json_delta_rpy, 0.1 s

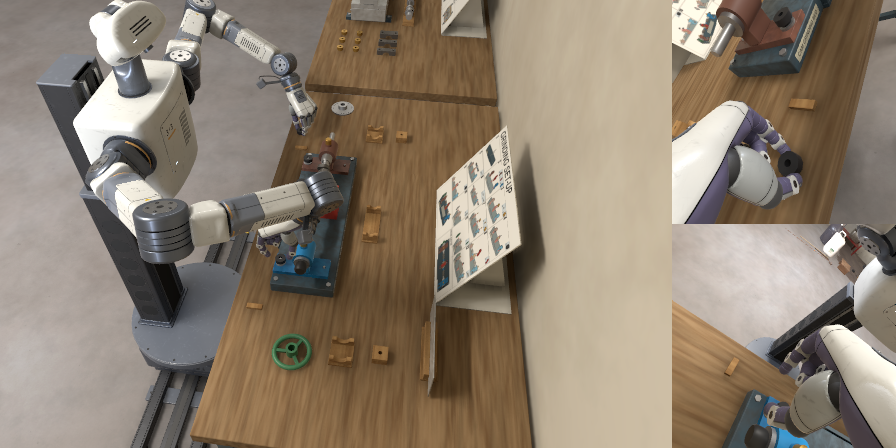R 447 -280 182, 0 0 -100, -100 1 0, 22, tips 15 21 124, 15 72 125, 6 44 74, -10 40 66, -21 39 60. L 366 394 17, 0 0 -100, -70 71 0, 11, tips 15 -27 124, 15 -63 125, 6 -44 67, -9 -40 60, -21 -40 54. Base. Camera 691 -1043 1145, -10 67 -74, 99 14 0

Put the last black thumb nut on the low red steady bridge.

{"right": {"grip": 0.22}, "left": {"position": {"x": 0.0, "y": 0.0, "z": 11.0}, "grip": 0.00}}
